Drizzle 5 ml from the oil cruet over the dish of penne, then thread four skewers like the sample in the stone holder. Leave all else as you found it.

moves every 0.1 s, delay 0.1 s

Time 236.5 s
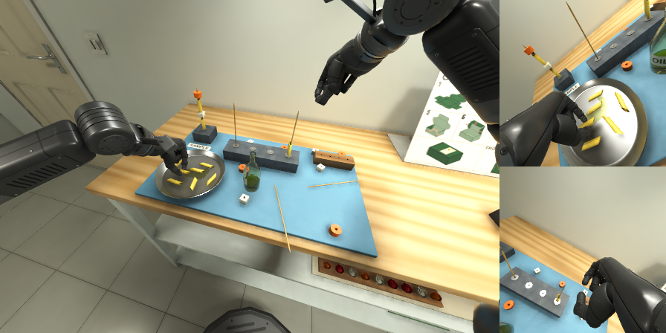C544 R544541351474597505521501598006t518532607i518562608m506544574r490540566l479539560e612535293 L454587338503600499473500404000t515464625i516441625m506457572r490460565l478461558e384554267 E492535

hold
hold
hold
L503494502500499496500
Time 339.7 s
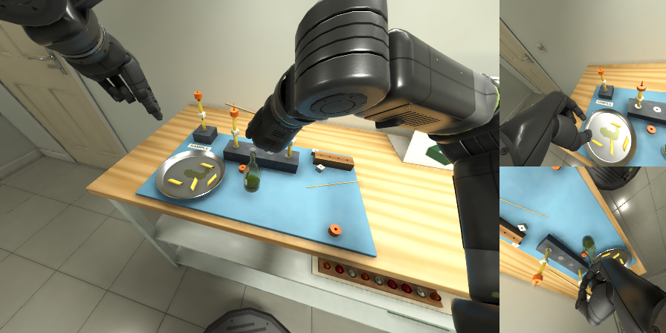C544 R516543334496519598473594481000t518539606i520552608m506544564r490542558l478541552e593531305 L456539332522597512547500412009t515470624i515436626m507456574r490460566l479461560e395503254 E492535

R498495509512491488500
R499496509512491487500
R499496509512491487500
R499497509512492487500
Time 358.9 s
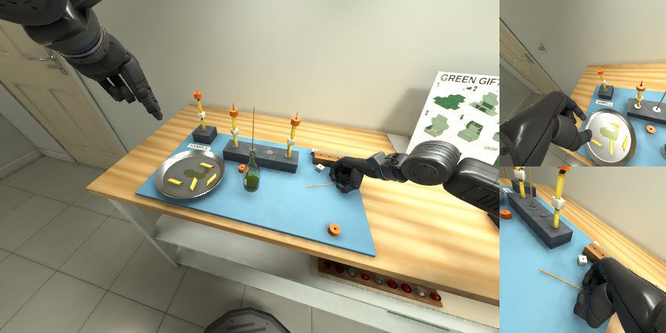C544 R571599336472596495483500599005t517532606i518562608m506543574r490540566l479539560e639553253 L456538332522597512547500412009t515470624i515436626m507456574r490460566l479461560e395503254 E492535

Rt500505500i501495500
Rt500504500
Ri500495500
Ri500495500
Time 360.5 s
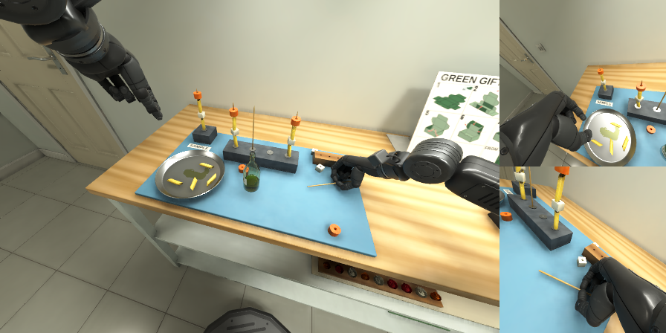C544 R571597335472596495483500599000t518537606i520551608m507543570r491540562l479539556e639553252 L456538332522597512547500412009t515470624i515436626m507456574r490460566l479461560e395503254 E492535

R499484499r499501498l500501498
R499492499
hold
hold
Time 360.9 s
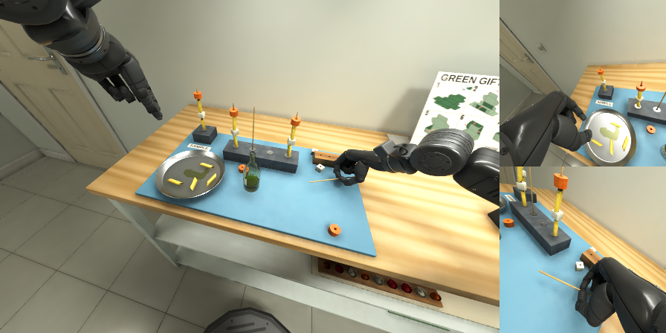C544 R571592335472596495483500599000t518537606i519551608m507544568r490541560l479540554e639553253 L456538332522597512547500412009t515470624i515436626m507456574r490460566l479461560e395503254 E492535

R493488499502498497500
R485476498505496494500
R476465498507495491500
R471458498508494489500e492492529
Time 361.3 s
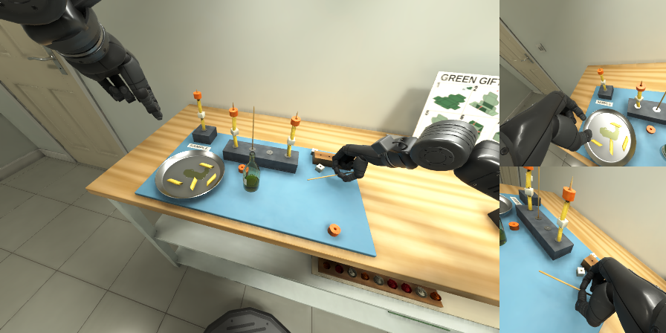C544 R568586335477597498480497598000t518537606i519551608m507544568r490541560l479540554e638553255 L456538332522597512547500412009t515470624i515436626m507456574r490460566l479461560e395503254 E492535

R469456498509493488500
R468457499511492486500
R469463501511491486500
R471467503511491486500
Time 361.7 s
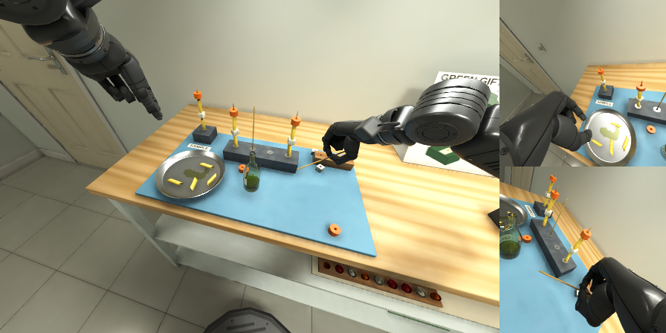C544 R556569336495599511468488594000t518537606i519551608m507544568r490541560l479540554e633549268 L456538332522597512547500412009t515470624i515436626m507456574r490460566l479461560e395503254 E492535

R474472504511491486500
R476478505511492486500
R477483507511492486500e480485524
R479488508511492486500e481485520
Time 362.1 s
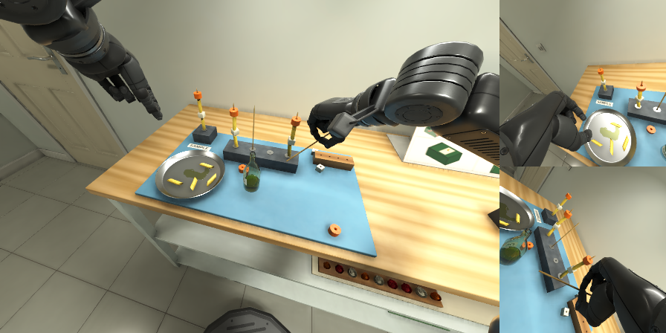C544 R546558338512595527453481586000t518537606i519551608m507543568r490541560l479540554e624543282 L456538332522597512547500412009t515470624i515436626m507456574r490460566l479461560e396503254 E492535

R482493509511492486500e482489517
R483497510511491486500e484496516
R484499510511491486500e485496514
R485502511511491486500e485498513
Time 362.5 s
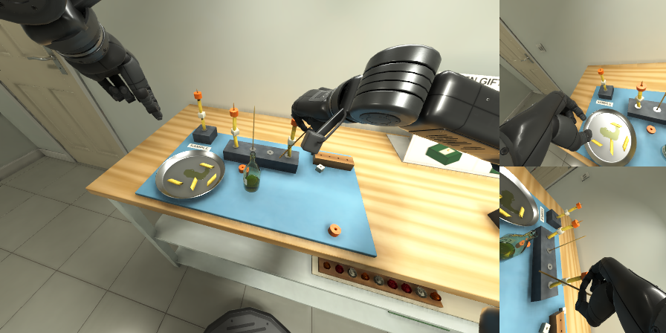C544 R539556344527586544439479577000t518537606i519551608m507544568r490541560l479540554e617538290 L456538332522597512547500412009t515470624i515436626m507456574r490460566l479461560e396502254 E492535

R486502511511492486500
R486502511511492486500
R486502510511491486500
R486502511511491486500
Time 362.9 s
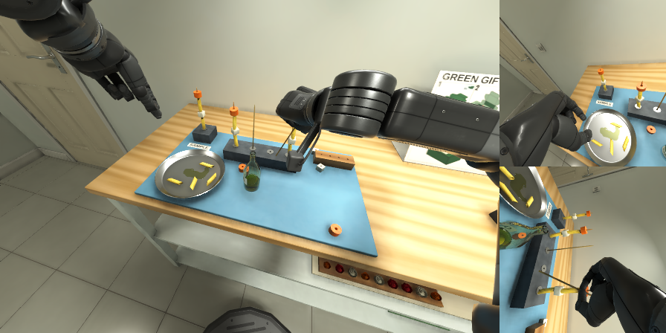C544 R533556349537571560427482566000t518537606i519551608m507544568r490541560l479540554e611537295 L456538331522597512547500412009t515470624i515436626m507456574r490460566l479461560e396502254 E492535

R486502512511491486500
R487503512511492486500
R487503511511492486500
R486503511511492486500
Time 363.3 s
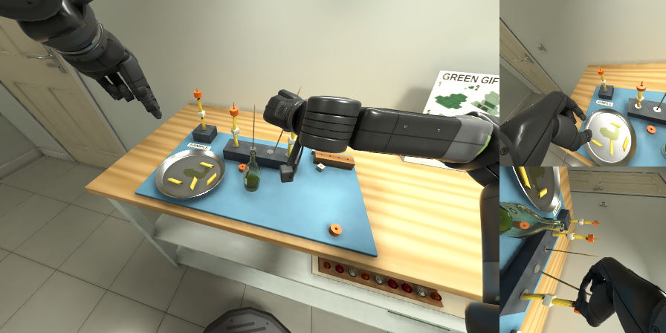C544 R528557355541552575416489553000t518537606i519551608m507544568r490541560l479540554e607538298 L456538331522597512547500412009t515470624i515436626m507456574r490460566l479461560e396502254 E492535

R487502512511492486500
R488503511510492487500e492501505
R491509508507494491500e496501503
R495514504504496495500e496507503
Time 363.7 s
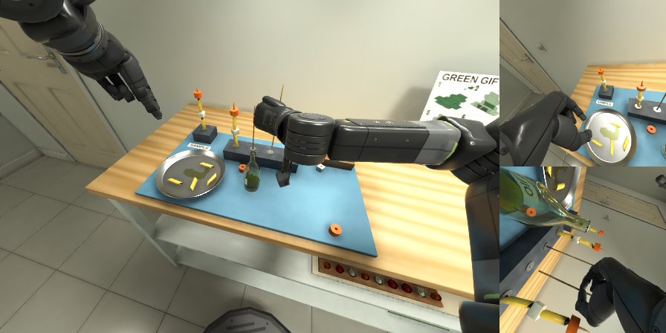C544 R522558360540532586410499543000t518537606i519551608m507544568r490541560l479540554e603539301 L456538332522597512547500412009t515470624i515436626m507456574r490460566l479461560e396503254 E492535

R498511501e499507502
R500504500
hold
hold
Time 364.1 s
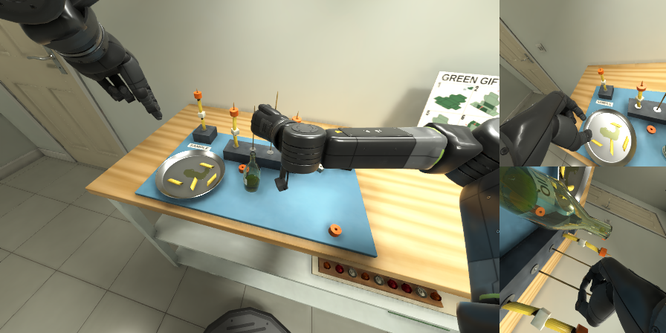C544 R521562361539529587409500541000t518537606i519551608m507544568r490541560l479540554e602540302 L456538332522597512547500412009t515470624i515436626m507456574r490460566l479461560e396502254 E492535

hold
hold
hold
R501499499
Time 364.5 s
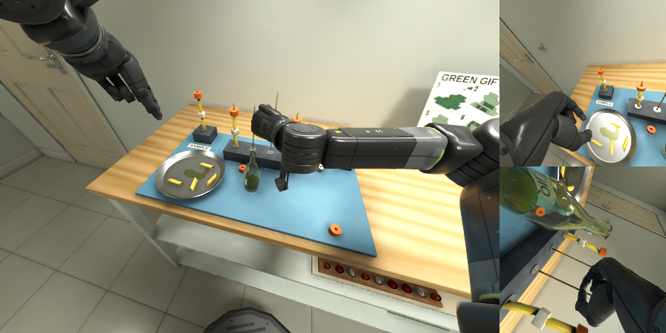C544 R521562361539530587409500541000t518537606i519551608m507544568r490541560l479540554e602540302 L456538332522597512547500412009t515470624i515436626m507456574r490460566l479461560e396502254 E492535

hold
hold
hold
R500501499
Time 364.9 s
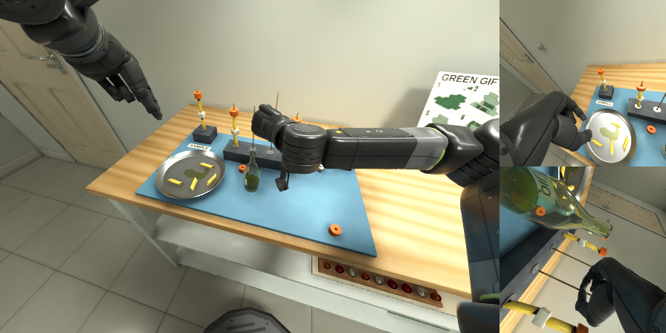C544 R521562361539530587409500541000t518537606i519551608m507544568r490541560l479540554e602541302 L456538332522597512547500412009t515470624i515436626m507456574r490460566l479461560e396502254 E492535

R501502499500500501500
R501503499
R500503499
R500504499
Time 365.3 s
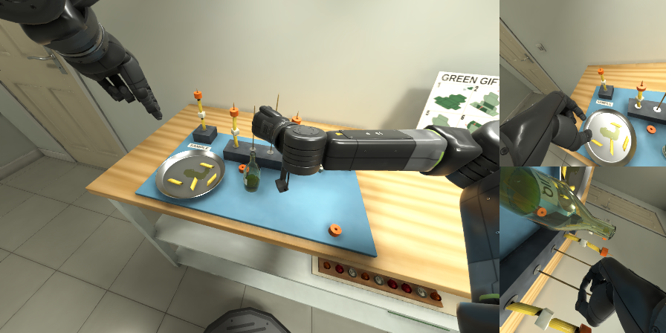C544 R522563361538530587409499541000t518537606i519551608m507544568r490541560l479540554e603541302 L456538332522597512547500412009t515470624i515436626m507456574r490460566l479461560e396502254 E492535

R500505499
R500507499
R500508499
R500510499
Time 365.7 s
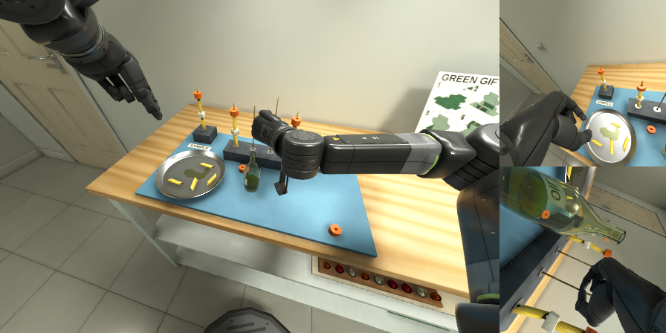C544 R522566361539530587409499541000t518537606i519551608m507544568r490541560l479540554e603543302 L456538332522597512547500412009t515470624i515436626m507456574r490460566l479461560e396502254 E492535

R500512499
R500512499
R500511499
hold
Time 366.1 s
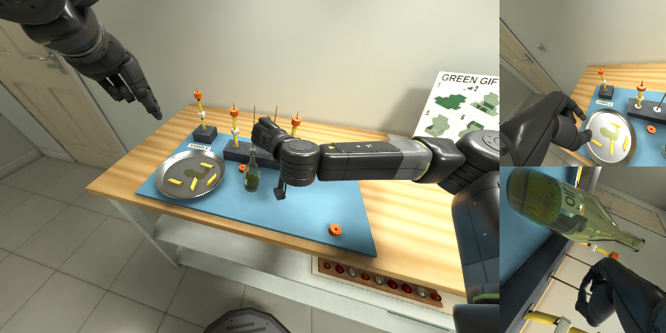C544 R522571361538530587409499541000t518537606i519551608m507544568r490541560l479540554e602546303 L456538332522597512547500412009t515470624i515436626m507456574r490460566l479461560e396502254 E492535

R500502499
R500499499
hold
hold
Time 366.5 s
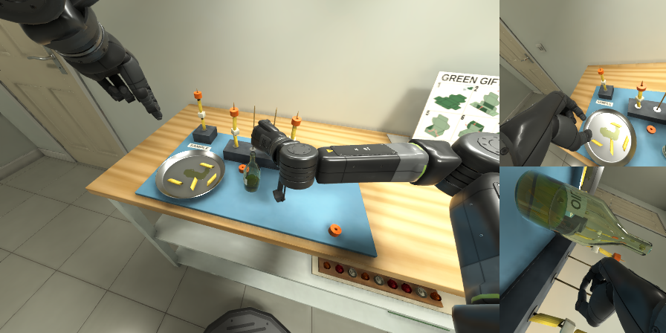C544 R521572361538530587409499541000t518537606i519551608m507544568r490541560l479540554e602547303 L456538332522597512547500412009t515470624i515436626m507456574r490460566l479461560e396502254 E492535

R500499498t500501499i500499499 L499506499500504501500t500499500i500501500
R500498498t500500499i500499500 L498514499500508502500
R499498497t500499500i500501500 L496521500500512503500
R499498497t500498500i500502500 L496526500500515503500
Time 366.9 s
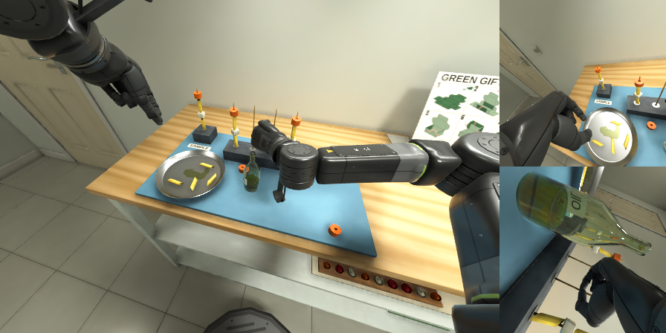C544 R521572361538530587409499541000t517537606i519551608m507543568r490541560l479540554e602547303 L455542332521597510541501409008t515470624i515437626m507456574r490460566l479461560e394504254 E492535

R497497493t500497500i499503500 L495529500500517504500e486517499
R496494489t500495500i499508500m500500502r500500502l500500501 L495531499500518504500
R497487482499501501500t500494501i499509500m500499503r500499503l500500502e497490501 L496531499500518504500
R501480479497501502500t500497501m500500505r500499505l500500503e501485498 L496530499500517504500
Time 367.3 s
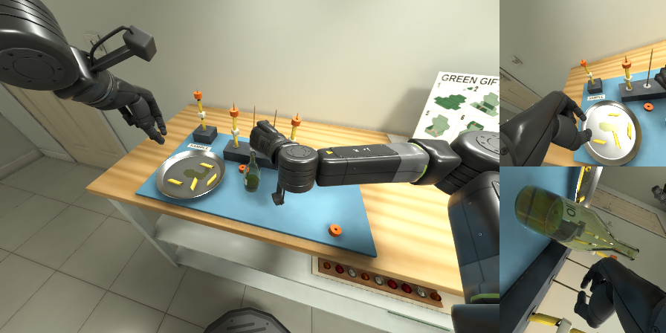C544 R520571358538530587409499541002t517533606i519556608m507543569r490541561l479540555e602547303 L453555332518598505517502401008t515470624i515437626m507456574r490460566l479461560e388512254 E492535

R515469487494502504500t500500501m500499503l500500502e516482488 L495530499500517504500
R531462498490503506500t500502500m500500502l500500502e528481477 L495531500500518504500
R539457504488503508500m500501502r500500501e534481470 L496530500500518504500
R539458504488504510500 L497530499500518504500
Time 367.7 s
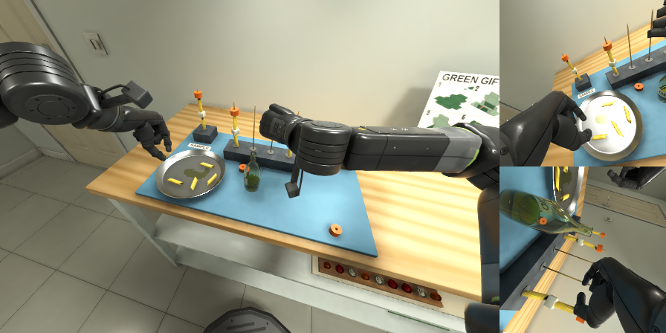C544 R528558354539542582410498543005t517532607i518561608m507543573r490540565l478540558e607539298 L451568332513599501491502400008t515470624i515437626m507456574r490460566l479461560e384520254 E492535

R534465502489507512500r500500501l500500501 L497529499500517504500
R526474500490509513500 L496528500500515503500
R519483499491511513500l501499501 L496522500500512502500
R513490497493512513500 L497515500500508502500
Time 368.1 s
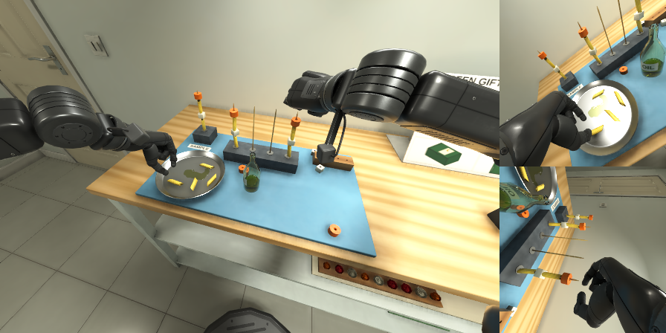C544 R541546355537560570416490553005t517533607i518561608m507544574r490540566l478540559e617535289 L449581332507600498468500405008t515470624i515437626m507456574r490460566l479461560e381527255 E492535

R510494496494513513500 L498507499500505501500
R510495496495513513500
R509496496495513513500
R509496496495513513500
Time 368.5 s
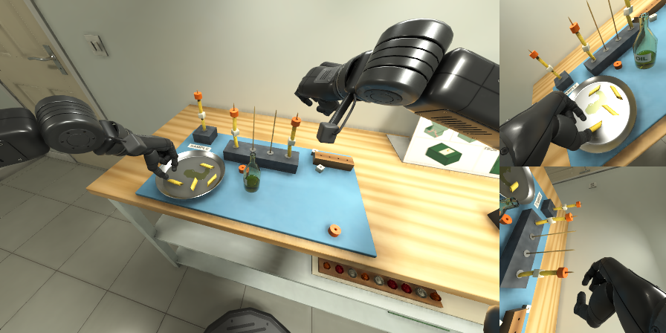C544 R545545353536573558430481569005t517533606i518561608m507544574r490540566l479539559e618535288 L448584332506600498462500408008t515470624i515437626m507456574r490460566l479461560e380530255 E492535

R509495496494513513500e501497498
R509495496494513513500e501495497 Le500497499
R509496496495513513500
R510496496495513513500
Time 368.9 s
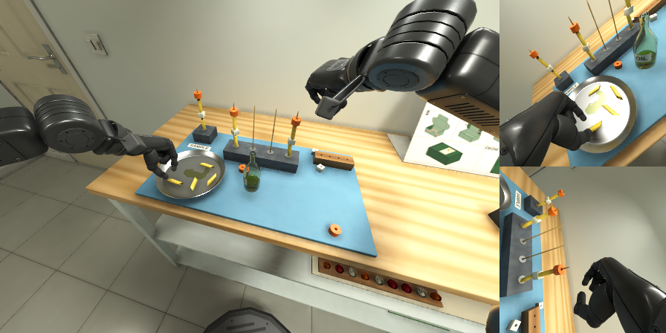C544 R549544351531584544448476582005t517533606i518561608m507544574r490540566l479539559e618533287 L448584332506600498462500407008t515470624i515437626m507456574r490460566l479461560e380530255 E492535

R510496496495513513500
R510496496494513513500
R509496496495512512500
R508496496495511511500
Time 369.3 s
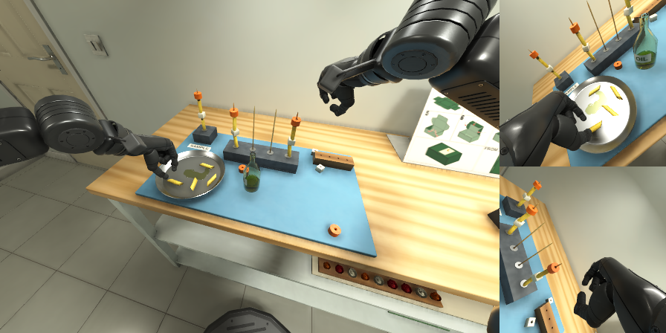C544 R553543350521592532470475592005t517533606i518561608m507544574r490540566l479539559e619534286 L448584332506600498462500407008t515470624i515437626m507456574r490460566l479461560e380529255 E492535

R507497497496509509500
R505497497497506506500
R503498498499503503500
R501498499500501501500
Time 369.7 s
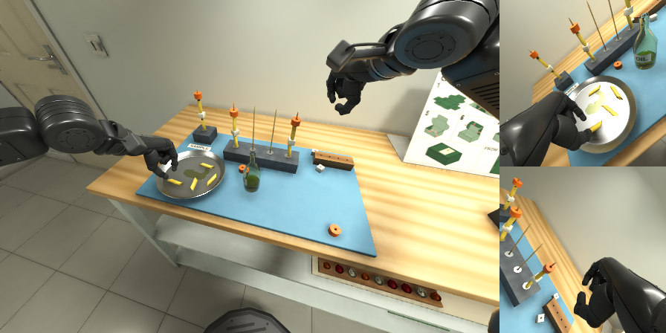C544 R555542349513596525483477596005t517533606i518561608m507544574r490540566l479539559e620534286 L448584332506600498462500407008t515470624i515437626m507456574r490460566l479461560e380529255 E492535

R500499499
hold
hold
hold
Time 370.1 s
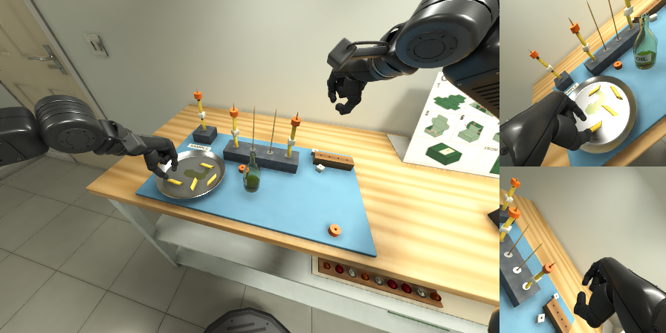C544 R555542349513596525484477596005t517533606i518561608m507544574r490540566l479539559e620534285 L448584332506600498462500407008t515470624i515437626m507456574r490460566l479461560e380529255 E492535

hold
L501499499
hold
hold
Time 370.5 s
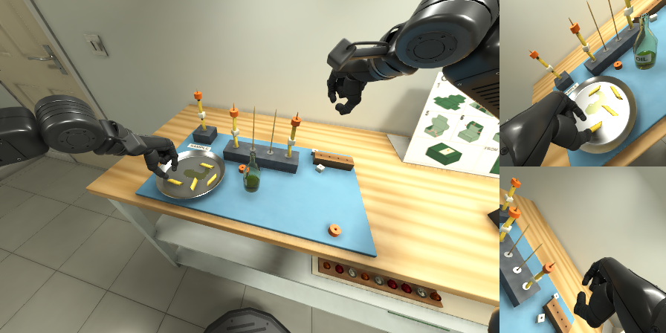C544 R555542349513596525484477596005t517533606i518561608m507544574r490540566l479539559e620534285 L449584332506600498462500407008t515470624i515437626m507456574r490460566l479461560e380529255 E492535

hold
L500510499
L500521499
L500524499500500501500
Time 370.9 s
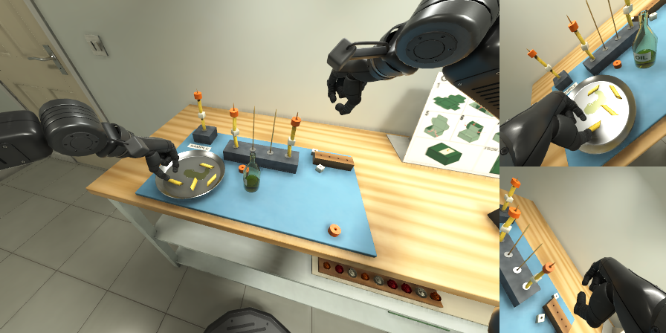C544 R555542349513596525484477596005t517533606i518561608m507544574r490540566l479539559e620534286 L449587332506600498462500407008t515470624i515437626m507456574r490460566l479461560e380530256 E492535

L501520499
L501512499
hold
Li500499500
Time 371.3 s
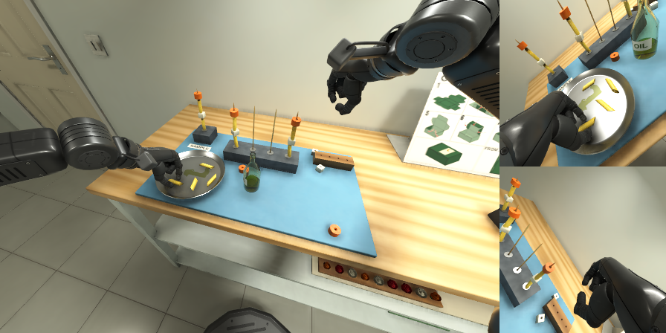C544 R555542349513596525484477596005t517533606i518561608m507544574r490540566l479539559e620534286 L449594332505600498462500407007t515470624i515438625m507456574r490460566l479461560e380533257 E492535

Li500498500
hold
Lt500496500i500504500
hold
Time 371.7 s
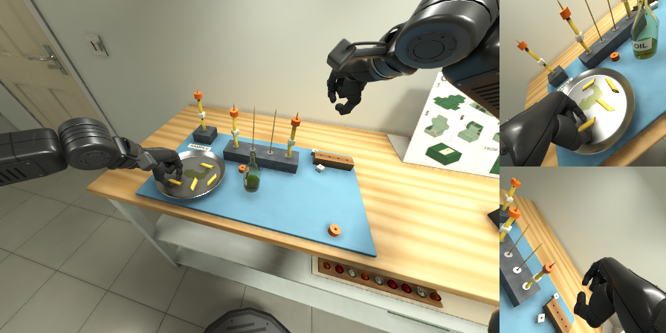C544 R555542349513596525484477596005t517533606i518561608m507544574r490540566l479539559e620534286 L449594332505600498462500407007t515469624i515437625m507456574r490460566l479461560e380533257 E492535

Lt500496500
Lt500496500i501506500
Lt500496500i501506500
Lt500496500i501507500
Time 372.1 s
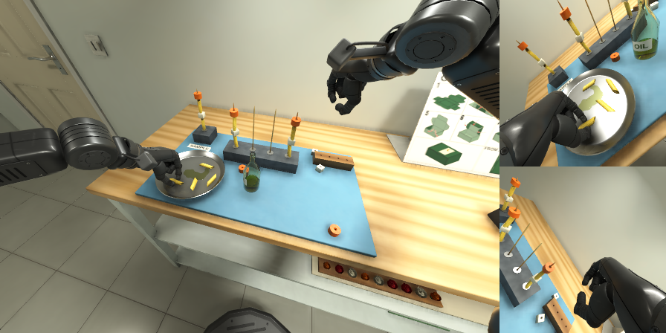C544 R555542349513596525484477596005t517533606i518561608m507544574r490540566l479539559e620534286 L449593333505600498462501407001t515465624i516441626m507456574r490460566l479461560e380533257 E492535

Lt500499500i500504499l500500499
Lm500500499r500500499
Lm500500498r500500498
Ll500500499
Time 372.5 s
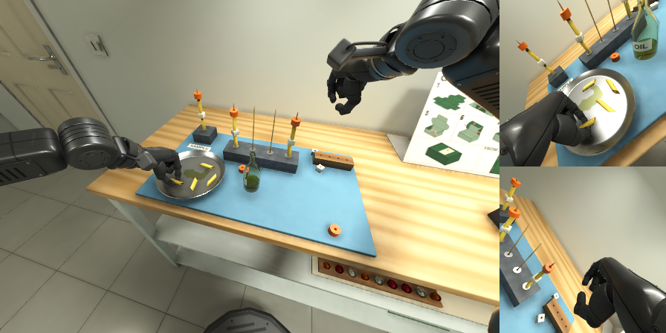C544 R555542349513596525484477596005t517533606i518561608m507544574r490540566l479539559e620534286 L449593333505600498462501407001t515465625i516442626m507456574r490460566l479461559e380533257 E492535

L499498497
L499491497
L500482499
L500476500e502488497
